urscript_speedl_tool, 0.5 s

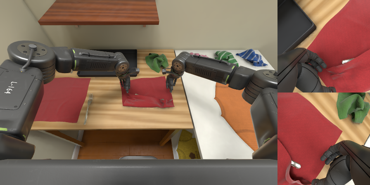R 182 578 395, 2 85 -53, -5 53 85, 42, tips 12 12 104, 18 67 106, 3 67 105, -11 67 102, -23 69 92. L -63 577 391, 6 85 -52, 0 -53 -85, 43, tips 12 -12 104, 17 -67 105, 3 -67 105, -10 -68 103, -23 -70 92. Base. Head 0 57. Camera 1503, 0 84 54, 100 0 0

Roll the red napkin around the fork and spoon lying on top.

speedl(in_tool([-0.010, -0.077, -0.013, -0.61, 0.10, -0.02]), a=5) # right
rq_move(82) # right
set_thumb([0.000, -0.010, 0.000]) # right
set_index([0.000, 0.010, 0.000]) # right
set_middle([0.000, 0.010, 0.000]) # right
set_ring([0.000, 0.010, 0.000]) # right
set_little([0.000, 0.008, 0.000]) # right
speedl(in_tool([-0.009, 0.077, -0.014, 0.61, 0.08, 0.06]), a=5) # left
rq_move(81) # left
set_thumb([0.000, 0.008, 0.000]) # left
set_index([0.000, -0.011, 0.000]) # left
set_middle([0.000, -0.012, 0.000]) # left
set_ring([-0.001, -0.010, 0.000]) # left
set_little([-0.001, -0.010, 0.000]) # left
set_base([0.000, 0.000, 0.000])
set_head([0.00, 0.00])
